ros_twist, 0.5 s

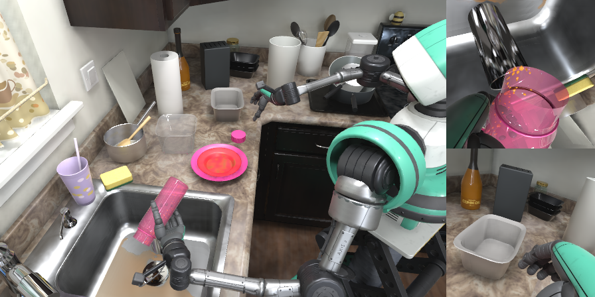R 577 49 1051, 41 24 -88, 79 -58 21, 80, tips 15 -1 125, 21 94 125, 4 95 125, -13 95 122, -28 96 107. L 402 573 992, 86 -15 49, -44 28 86, 43, tips 16 -15 124, 21 -71 125, 4 -76 126, -13 -81 122, -28 -78 109. Camera -172 760 1669, 63 -47 -62, -59 -81 1

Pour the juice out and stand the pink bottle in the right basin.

right_twist: {linear: {x: 0.000, y: 0.000, z: 0.000}, angular: {x: 0.00, y: 0.00, z: 0.00}}
right_gripper: {position: 0.080}
right_thumb: {thumb_x: 0.000, thumb_y: 0.000, thumb_z: 0.000}
right_index: {index_x: 0.000, index_y: 0.000, index_z: 0.000}
right_middle: {middle_x: 0.000, middle_y: 0.000, middle_z: 0.000}
right_ring: {ring_x: 0.000, ring_y: 0.000, ring_z: 0.000}
right_little: {little_x: 0.000, little_y: 0.000, little_z: 0.000}
left_twist: {linear: {x: 0.029, y: 0.124, z: -0.012}, angular: {x: 0.97, y: 0.18, z: 0.01}}
left_gripper: {position: 0.029}
left_thumb: {thumb_x: 0.000, thumb_y: 0.000, thumb_z: 0.000}
left_index: {index_x: 0.000, index_y: 0.000, index_z: 0.000}
left_middle: {middle_x: 0.000, middle_y: 0.000, middle_z: 0.000}
left_ring: {ring_x: 0.000, ring_y: 0.000, ring_z: 0.000}
left_little: {little_x: 0.000, little_y: 0.000, little_z: 0.000}
